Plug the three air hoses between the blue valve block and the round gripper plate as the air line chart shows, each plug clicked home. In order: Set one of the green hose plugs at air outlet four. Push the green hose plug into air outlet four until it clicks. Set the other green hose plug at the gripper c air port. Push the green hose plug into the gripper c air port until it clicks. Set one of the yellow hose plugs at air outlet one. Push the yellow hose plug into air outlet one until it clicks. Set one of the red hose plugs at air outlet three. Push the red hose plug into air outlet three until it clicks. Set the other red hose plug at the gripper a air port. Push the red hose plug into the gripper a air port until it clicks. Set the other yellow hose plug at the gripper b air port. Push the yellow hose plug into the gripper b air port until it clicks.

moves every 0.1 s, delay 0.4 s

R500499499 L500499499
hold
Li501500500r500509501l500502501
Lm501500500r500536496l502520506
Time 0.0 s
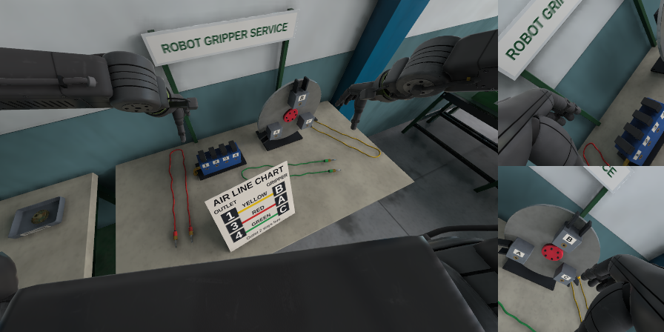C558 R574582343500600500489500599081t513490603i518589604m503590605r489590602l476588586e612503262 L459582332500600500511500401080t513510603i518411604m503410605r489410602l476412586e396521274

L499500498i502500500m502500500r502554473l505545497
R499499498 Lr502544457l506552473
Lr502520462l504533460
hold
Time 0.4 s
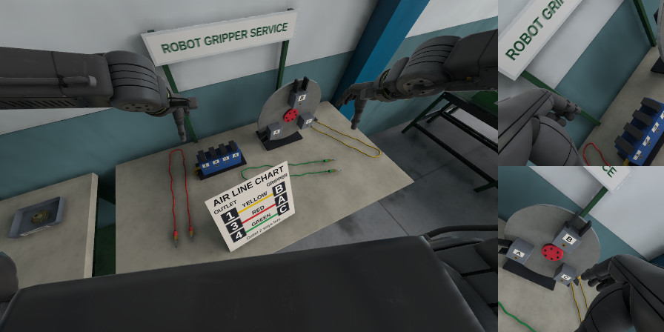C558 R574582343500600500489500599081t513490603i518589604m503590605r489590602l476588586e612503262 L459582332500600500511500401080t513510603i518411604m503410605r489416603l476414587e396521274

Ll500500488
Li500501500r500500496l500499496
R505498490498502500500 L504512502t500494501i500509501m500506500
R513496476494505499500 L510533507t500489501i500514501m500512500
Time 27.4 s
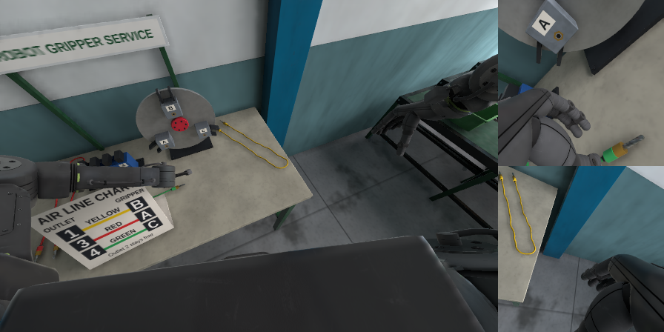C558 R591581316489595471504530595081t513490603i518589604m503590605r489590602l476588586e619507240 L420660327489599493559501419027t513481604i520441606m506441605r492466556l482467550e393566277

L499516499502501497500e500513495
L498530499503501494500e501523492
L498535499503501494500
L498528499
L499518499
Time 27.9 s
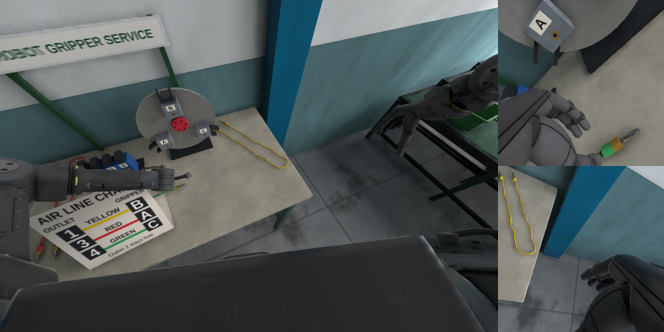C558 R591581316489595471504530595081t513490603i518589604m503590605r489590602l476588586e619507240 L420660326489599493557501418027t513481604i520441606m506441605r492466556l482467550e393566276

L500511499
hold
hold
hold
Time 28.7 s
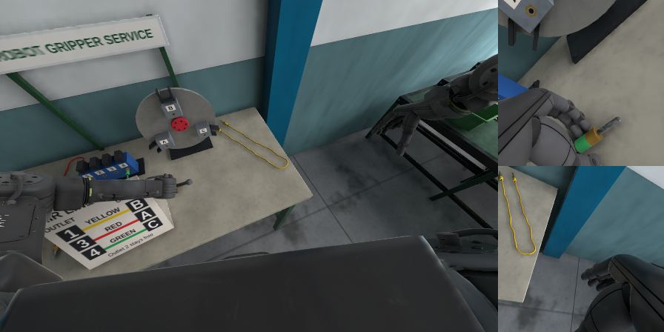C558 R591581317489595471504530595081t513490603i518589604m503590605r489590602l476588586e619507240 L420673326495600496556500417027t513481604i520441606m506441605r492466556l482467550e394575274

Lt500496500i500506500m500505500
Li500506500m500505500
Lt500496500i500506500m500505500
Lt500501500i500507500m500500499
Lt500495499i499503499m500503499
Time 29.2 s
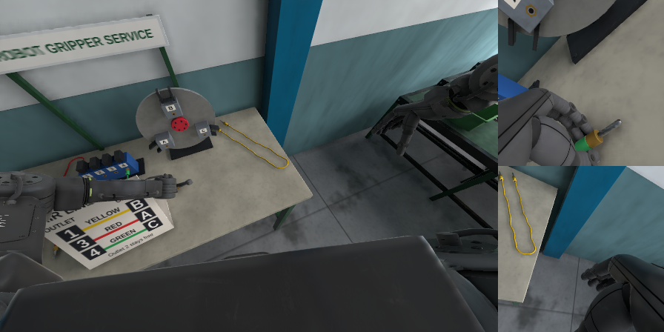C558 R591581317489595471504530595081t513490603i518589604m503590605r489590602l476588586e619507240 L420673326495600496556500417017t513476604i520447606m506446605r492466556l482467550e394575274

Lt501487496i499506497m499506497r500500498l500500498
Lt502478492i498508495m499510496
Lt503478492i498509496r500500497l501500498
Li498510496m499510496l501500498
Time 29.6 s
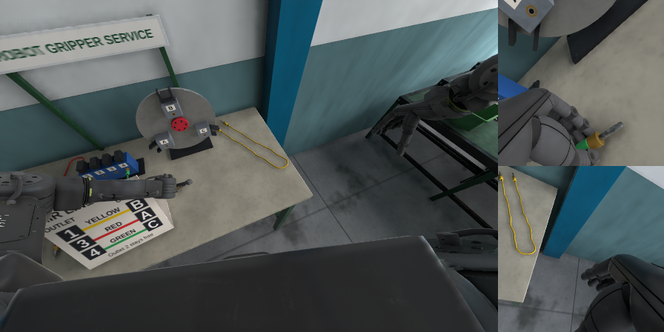C558 R591581317489595471504530595081t513490603i518589604m503590605r489590602l476588586e619507240 L420673326495600496556500417013t513476605i520452607m506449605r492466556l482467550e394575274

Li498511496r500500498
Lr500500498l500500498
Lr500500498l500500498
hold
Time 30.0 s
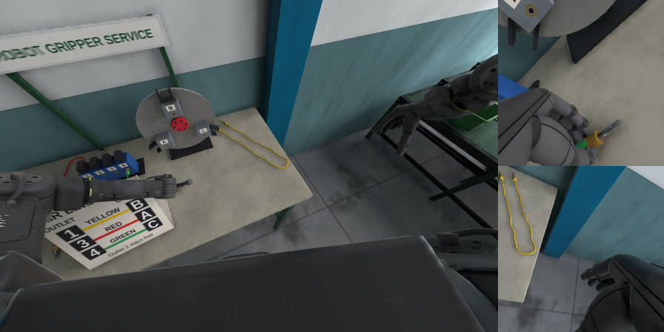C558 R591581317489595471504530595081t513490603i518589604m503590605r489590602l476588586e619507240 L420673326495600496556500417010t513473604i520452605m505450605r492467553l482467548e394575274

Lt502479492r500500498l500500498
hold
L500500499
Lr500499498l500499499
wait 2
L500497499
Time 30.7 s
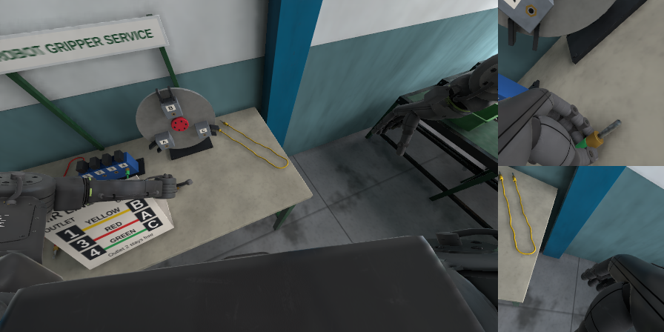C558 R591581317489595471504530595081t513490603i518589604m503590605r489590602l476588586e619507240 L420673326495600496556500417009t513474604i521452605m504450605r492467549l482467544e394575274

L500493499m500510495r499499499l500499499
L500487499
L501481501500499500500
L509471510497494496500
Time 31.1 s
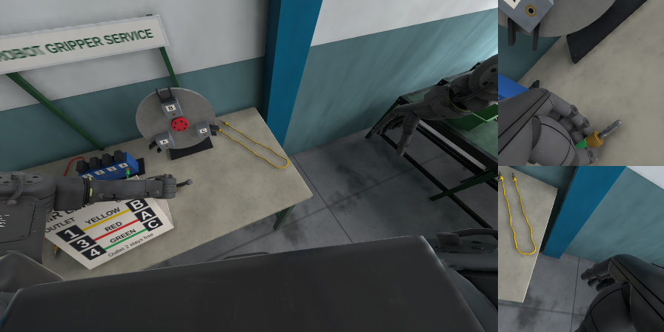C558 R591581317489595471504530595081t513490603i518589604m503590605r489590602l476588586e619507240 L420673326495600496556500417009t513474604i521452605m504450605r492466548l482466543e394575274

L517461521494489491500e503478513
L522453528491484487500e507475518
L524449531489481484500e508474518
L525448532489478481500e509477517
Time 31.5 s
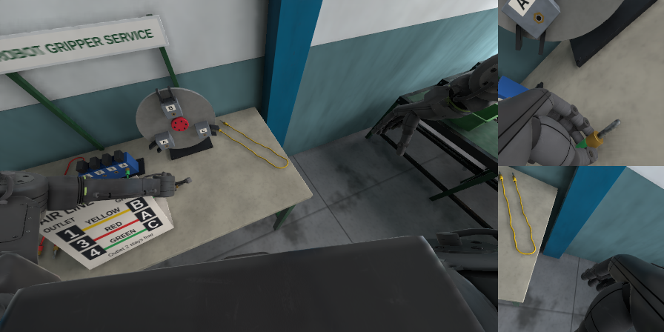C558 R591581316489595471504530595081t513490603i518589604m503590605r489590602l476588586e619507240 L420668327495600496557500418009t513474604i521452605m505450605r491465547l482465543e393573274

L525448531489477479500e510480516
L525452530491476479500
L525456528492475479500
L526465526493474479500
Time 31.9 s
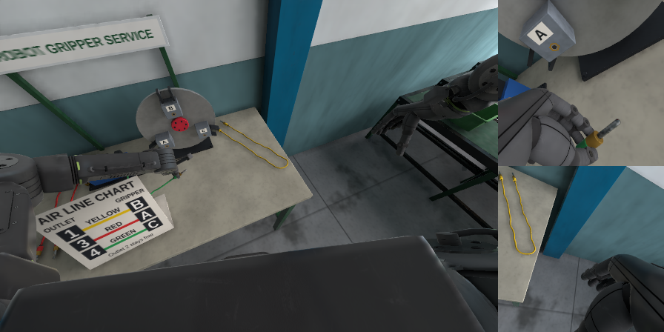C558 R591581317489595471504530595081t513490603i518589604m503590605r489590602l476588586e619507240 L427654335511598487570483430009t513474604i521452605m505450605r491465547l482465543e394566278

L527475525494473481500
L529493521495472484500
L530510519496470489500
L529529516497468495500e534519521
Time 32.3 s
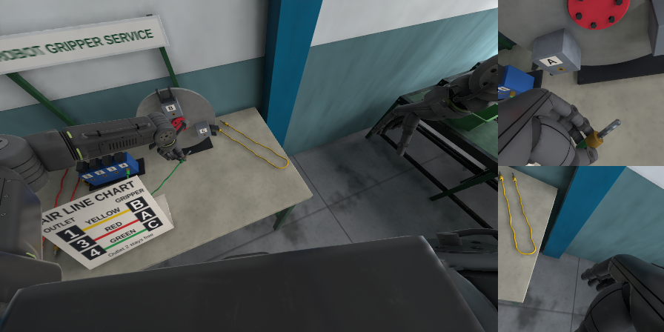C558 R591581316489595471504530595081t513490603i518589604m503590605r489590602l476588586e619507240 L437638345538591484579459455009t513474604i521453605m505450605r491465547l482465543e398560283

L527539516497467501500
L524535520499467503500
L521522525501468503500
L516506526503472502500t503479492i497511495m500510495r500499500
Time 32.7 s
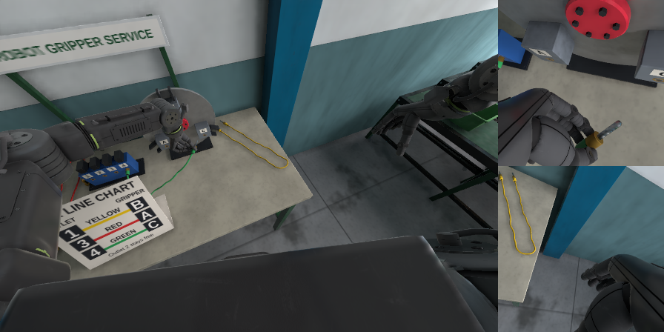C558 R591581316489595471504530595081t513490603i518589604m503590605r489590602l476588586e619507240 L447636353557582494580443485009t512474604i521453605m505450605r491465547l482465543e404562288

L511495522504477501500
L506492514503485500500
hold
hold
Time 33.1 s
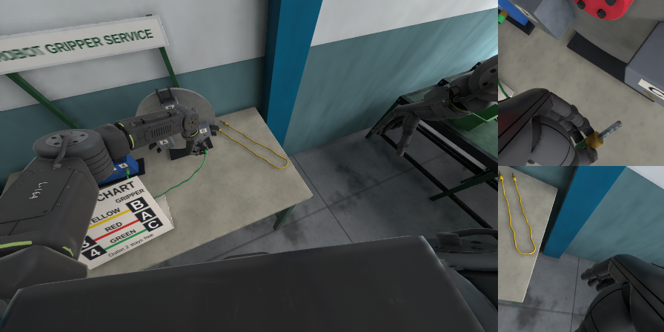C558 R591581316489595471504530595081t513490603i518589604m503590605r489590602l476588586e618507239 L455647361554583514581444517009t512474604i521453605m505450605r491465547l482465543e418569295

L499499500
L499499500501500500500
hold
hold
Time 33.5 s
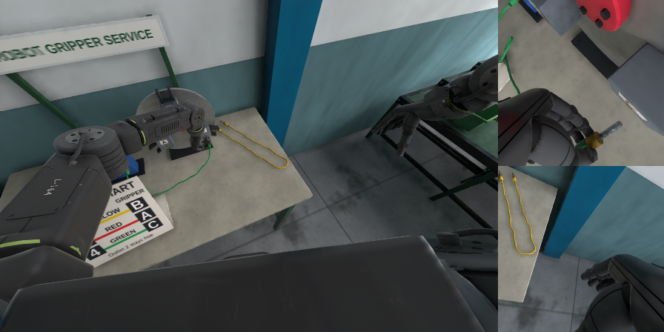C558 R591581316489595471504530595081t513490603i518589604m503590605r489590602l476588586e618507239 L457645367551582525578444528009t512474604i520453605m505450605r491464547l482465543e424570297

L497502500
L494504501
L492506502
L492506503
L494504504
L496501504
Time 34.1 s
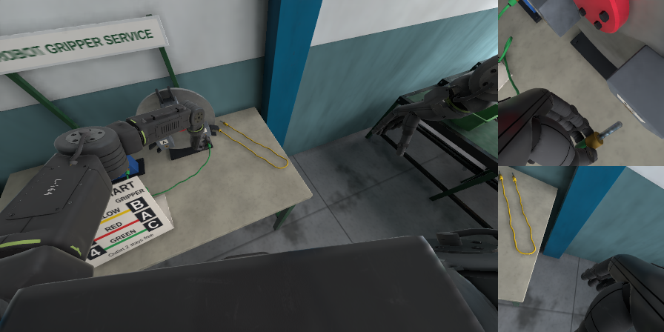C558 R591581316489595471504530595081t513490603i518589604m503590605r489590602l476588586e618507239 L457645367551582526578444528009t512474604i520453605m505450605r491464547l482465543e424570297

L497498504498499500500
L497496504497498499500
L499495504497496499500
L500494503498495498500
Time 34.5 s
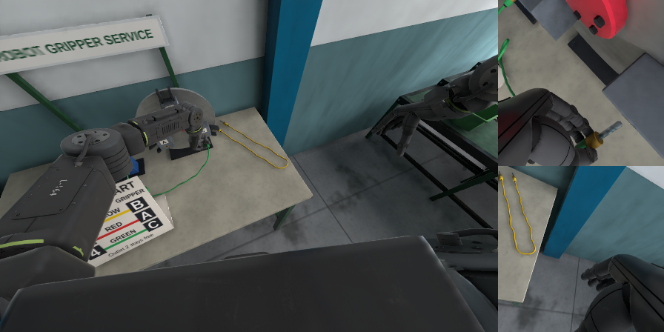C558 R591581316489595471504530595081t513490603i518589604m503590605r489590602l476588586e618507239 L455647369551582526578443528009t512474604i520453605m505450605r491464547l482465543e426572297

L501493502499494499500
L501493502500494499500
L500494501501495500500
hold
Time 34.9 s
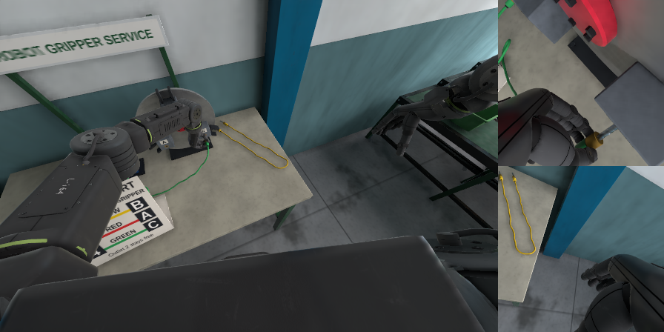C558 R591581316489595471504530595081t513490603i518589604m503590605r489590602l476588586e618507239 L454646371551583524576444532009t512474604i520453605m505450605r491464547l482465543e429572298

hold
hold
hold
hold
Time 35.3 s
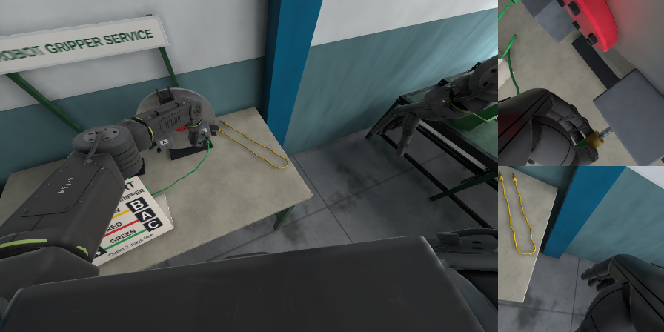C558 R591581316489595471504530595081t513490603i518589604m503590605r489590602l476588586e618507239 L455645372550582527574443537009t513474604i520452605m505451604r491464547l482465543e431571299

hold
L498498501502500500500
L497498504504500501500
L496498506505500502500
L496499507506500502500
hold
L497499505503500501500
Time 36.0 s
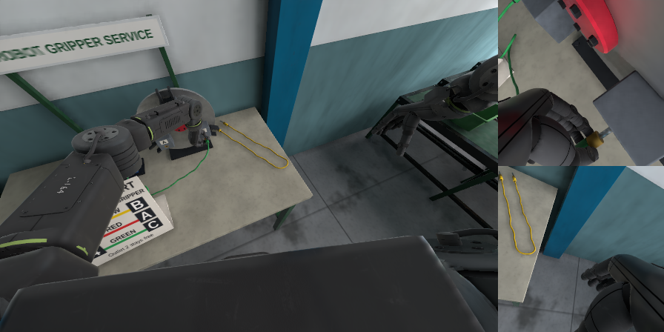C558 R591581316489595471504530595081t513490603i518589604m503590605r489590602l476588586e618507239 L455645372550582528574443537009t513474604i520452605m505451604r491464547l482465543e430571299

hold
hold
L499498500
Lt504479492i498513495m500508497
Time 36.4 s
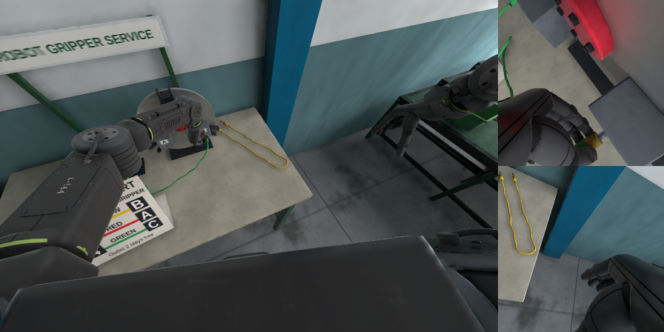C558 R591581317489595471504530595081t513490603i518589604m503590605r489590602l476588586e618507240 L454645375548582532575443534009t512473604i520452605m505451604r491464547l482465543e430571299

Lt503483494i498510496m500507497
L500499500t501493498i499504499m500503499
L500499499t500501500i499500500m499500500
L503499493t500501500i500499500m500499500
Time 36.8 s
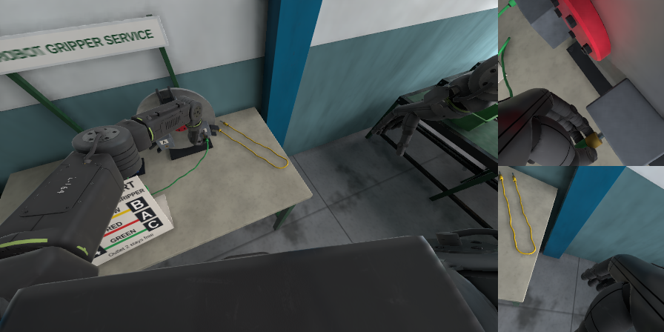C558 R591581316489595471504530595081t513490603i518589604m503590605r489590602l476588586e618507240 L454645375548582533575443533009t512473604i520452606m505451604r491464547l482465543e430571299

L506499486499501499500t500502500i500499500m500498500e488495498
L509500480t500502500i500498500
L508499478499502499500t500503500i500497499m500497499
L506499483t500502500m500498500
Lm500499500
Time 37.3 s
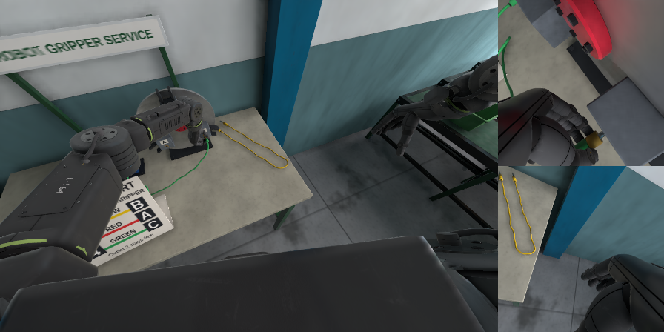C558 R591581316489595471504530595081t513490603i518589604m503590605r489590602l476588586e618507239 L454645374548582533575443533013t512475604i520449606m505449605r491464547l482465543e430571299

Li500497500m500499500r500500501l500501502
L500500498499500500500i500498500m500499500r500501503l500501503
Lr500503504l501502505
Lm500499501r500501505l500501503
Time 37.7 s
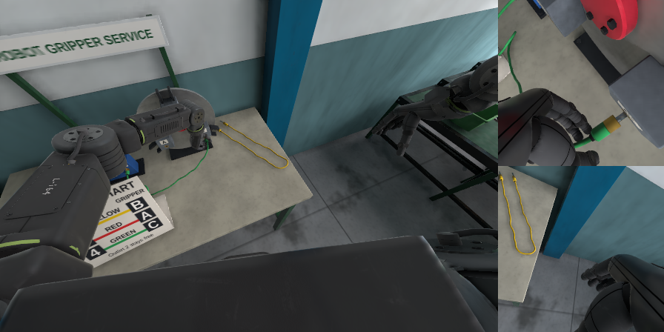C558 R591581316489595471504530595081t513490603i518589604m503590605r489590602l476588586e618507239 L457644368549581532575442532018t512477604i520446605m505446604r491464547l482465543e424569298

Lt500495500i500504500m500503501r500501506l501501505
L499499498m500504500
L499499498i500504500m500505500
Lt500496500i500505500m500505500
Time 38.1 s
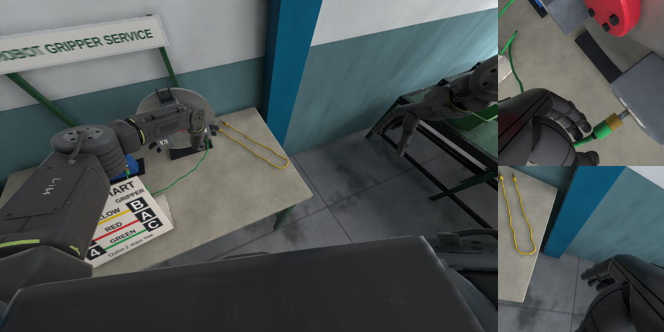C558 R591581316489595471504530595081t513490603i518589604m503590605r489590602l476588586e618507239 L457645367549582531575443533020t512477604i520444605m505446605r491466551l482467546e424569297

Lt500496500m500505500
Lt500496500i500505500m500506499
L499499500t500496500i500505500m500506499
L499499501t500496500i500505500m500506499
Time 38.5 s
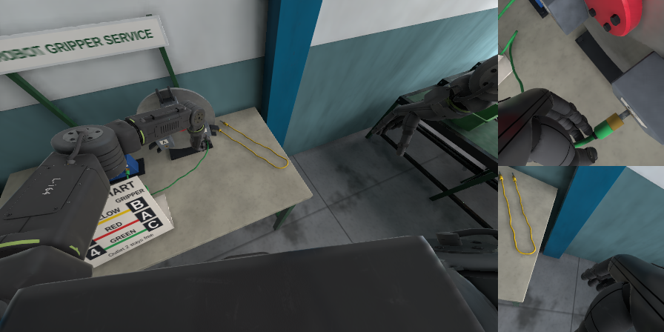C558 R591581316489595471504530595081t513490603i518589604m503590605r489590602l476588586e618507239 L457645367549582531575443533012t512473604i520448605m505449606r492467556l482467550e424569297

L498499503t500495500i500506500m500507499
L497499507t500494500i500501500m500507499
L495499510t501493498i499505498m499505497
L495499512t503481493i497512496m498512494r500499498l500500498
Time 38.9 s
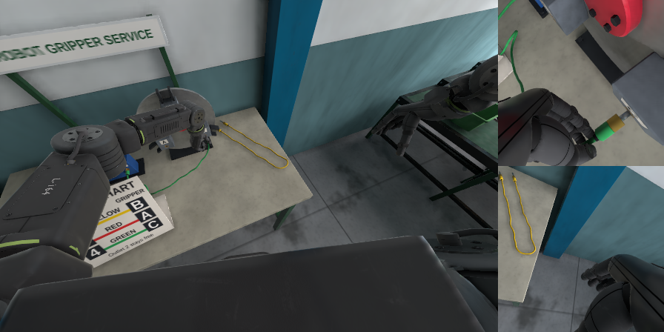C558 R591581316489595471504530595081t513490603i518589604m503590605r489590602l476588586e618507239 L457645367549582531575443533004t512470605i520453606m505453606r491467556l482467550e424569297

L494499514t506470486i495518493m498517490r500500497
L494499515t507467483i495519491m499520489
L494499515r500500498l501500498
L497500513r500500498
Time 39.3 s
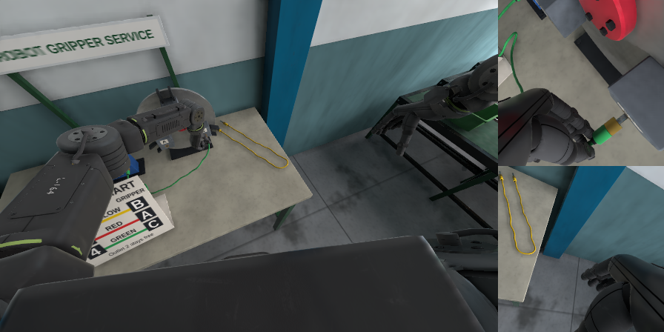C558 R591581317489595471504530595081t513490603i518589604m503590605r489590602l476588586e618507241 L456645369549582530575443533003t510469605i520454606m505453607r491467556l482467550e425570299

Lr500500498l501500498
Lr500500498l500500498
L498499507r500500498
Lr500500498l500500498
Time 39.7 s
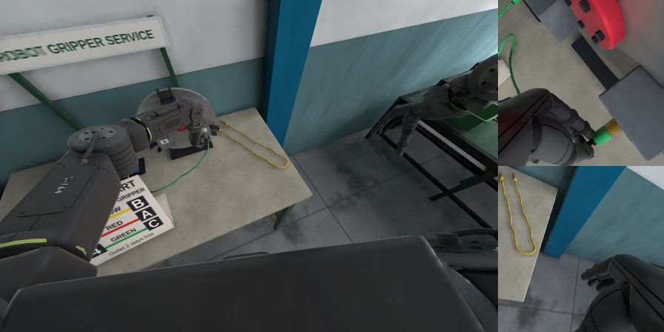C557 R591581317489595471504530595081t513490603i518589604m503590605r489590602l476588586e618507241 L455645373549582530575443533001t509468605i520455606m505454607r492466553l482467548e429571300

Lr500500498
Lr500499498l500499498
hold
hold
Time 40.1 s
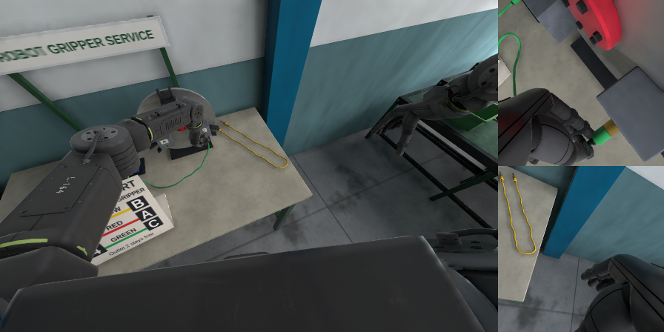C557 R591581317488595471504530595081t513490603i518589604m503590605r489590602l476588586e618507242 L455645373549582530575443533001t509468605i520454606m505454607r492467550l482467546e430571301

L499499504r500499499l500499499
L501499500
L502499497
L503499495r500499499
